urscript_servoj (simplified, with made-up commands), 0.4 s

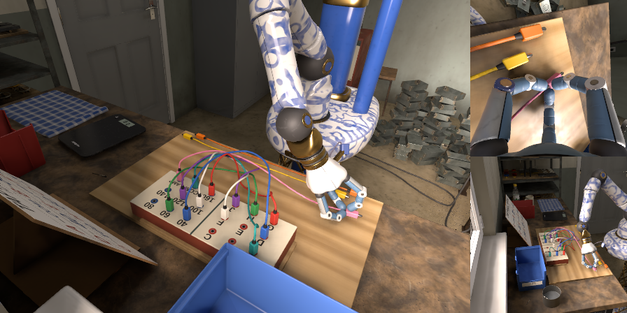R joints 22 42 43 122 22 27 -51, 398 234 19, -13 58 -80, 75 59 30, 9, tips 0 -11 133, 13 7 133, -9 7 134. Torso joints 576. Base. Camera 968 264 521, -71 -41 -58, -52 85 3
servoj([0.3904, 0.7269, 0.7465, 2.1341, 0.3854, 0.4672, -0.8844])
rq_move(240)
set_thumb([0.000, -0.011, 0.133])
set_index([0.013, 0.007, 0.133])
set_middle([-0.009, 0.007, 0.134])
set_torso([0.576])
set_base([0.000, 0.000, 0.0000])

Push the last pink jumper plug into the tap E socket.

servoj([0.3914, 0.7227, 0.7496, 2.1344, 0.3874, 0.4730, -0.8815])
rq_move(255)
set_thumb([0.000, -0.007, 0.130])
set_index([0.006, 0.004, 0.129])
set_middle([-0.004, 0.002, 0.129])
set_base([0.000, 0.000, 0.0003])
